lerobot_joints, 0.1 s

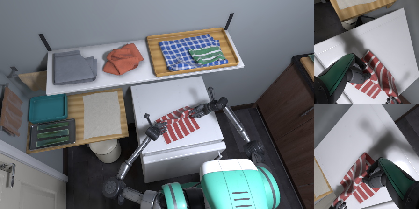R joints 54 28 -33 90 65 -87 105, 575 -55 102, -7 90 -42, 45 -35 -82, 0, tips 15 39 125, 22 50 125, 4 49 126, -13 47 121, -28 49 109. L joints 55 60 -50 119 65 -67 151, 526 130 100, 40 -82 -42, -21 -52 83, 0, tips 15 -39 125, 22 -51 126, 4 -48 126, -12 -47 122, -28 -49 109. Torso joints 237. Base. Camera 18 328 1360, 45 -12 -88, -19 -98 4
{"right_j1.pos": 53.6, "right_j2.pos": 27.5, "right_j3.pos": -32.8, "right_j4.pos": 89.9, "right_j5.pos": 65.3, "right_j6.pos": -86.9, "right_j7.pos": 105.2, "right_grip.pos": 0, "right_thumb_x.pos": 15.4, "right_thumb_y.pos": 39.0, "right_thumb_z.pos": 125.4, "right_index_x.pos": 22.4, "right_index_y.pos": 49.6, "right_index_z.pos": 125.5, "right_middle_x.pos": 3.6, "right_middle_y.pos": 48.8, "right_middle_z.pos": 126.0, "right_ring_x.pos": -12.8, "right_ring_y.pos": 47.4, "right_ring_z.pos": 121.2, "right_little_x.pos": -27.9, "right_little_y.pos": 49.0, "right_little_z.pos": 109.3, "left_j1.pos": 55.3, "left_j2.pos": 59.8, "left_j3.pos": -50.4, "left_j4.pos": 118.8, "left_j5.pos": 65.3, "left_j6.pos": -67.4, "left_j7.pos": 150.9, "left_grip.pos": 0, "left_thumb_x.pos": 15.2, "left_thumb_y.pos": -38.8, "left_thumb_z.pos": 125.2, "left_index_x.pos": 21.8, "left_index_y.pos": -51.3, "left_index_z.pos": 126.0, "left_middle_x.pos": 4.2, "left_middle_y.pos": -47.8, "left_middle_z.pos": 126.0, "left_ring_x.pos": -12.4, "left_ring_y.pos": -46.8, "left_ring_z.pos": 121.7, "left_little_x.pos": -27.8, "left_little_y.pos": -48.6, "left_little_z.pos": 109.5, "t1.pos": 236.9, "forward.pos": 0.0, "left.pos": 0.0, "turn_left.pos": 0.0}

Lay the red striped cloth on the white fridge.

{"right_j1.pos": 52.4, "right_j2.pos": 28.5, "right_j3.pos": -32.8, "right_j4.pos": 91.0, "right_j5.pos": 66.3, "right_j6.pos": -88.5, "right_j7.pos": 105.7, "right_grip.pos": 0, "right_thumb_x.pos": 15.9, "right_thumb_y.pos": 53.9, "right_thumb_z.pos": 120.4, "right_index_x.pos": 20.7, "right_index_y.pos": 41.5, "right_index_z.pos": 122.4, "right_middle_x.pos": 4.4, "right_middle_y.pos": 44.7, "right_middle_z.pos": 123.8, "right_ring_x.pos": -12.8, "right_ring_y.pos": 47.7, "right_ring_z.pos": 121.6, "right_little_x.pos": -27.8, "right_little_y.pos": 49.7, "right_little_z.pos": 109.3, "left_j1.pos": 54.1, "left_j2.pos": 60.1, "left_j3.pos": -50.6, "left_j4.pos": 119.8, "left_j5.pos": 66.2, "left_j6.pos": -67.7, "left_j7.pos": 152.1, "left_grip.pos": 0, "left_thumb_x.pos": 16.4, "left_thumb_y.pos": -52.0, "left_thumb_z.pos": 120.7, "left_index_x.pos": 20.7, "left_index_y.pos": -43.1, "left_index_z.pos": 122.9, "left_middle_x.pos": 4.6, "left_middle_y.pos": -44.3, "left_middle_z.pos": 124.4, "left_ring_x.pos": -12.4, "left_ring_y.pos": -47.5, "left_ring_z.pos": 121.7, "left_little_x.pos": -27.8, "left_little_y.pos": -48.6, "left_little_z.pos": 109.5, "t1.pos": 236.9, "forward.pos": 0.0, "left.pos": -0.2, "turn_left.pos": 0.0}
